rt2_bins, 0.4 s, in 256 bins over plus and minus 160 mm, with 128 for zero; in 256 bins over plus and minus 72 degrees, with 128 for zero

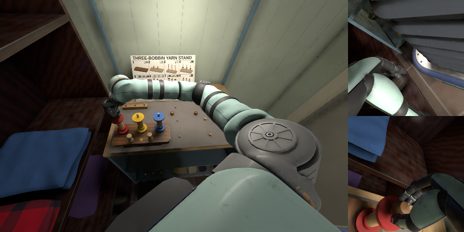R 525 -42 999, 1 0 -100, 85 52 0, 21, tips 13 23 104, 20 55 105, 6 56 105. L 39 247 466, -25 13 -96, -85 44 28, 81, tips 13 10 103, 18 -89 104, 3 -90 105. Base. Head -36 48. Camera 86 -46 1437, 50 -39 -77, -58 -81 4

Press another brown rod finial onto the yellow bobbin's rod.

0 129 127 134 128 128 129 130 128 120 128 128 136 128 128 136 128 128 128 128 128 128 128 0 128 128 128 128 128 128 128 128 128 128 128 128 128 128
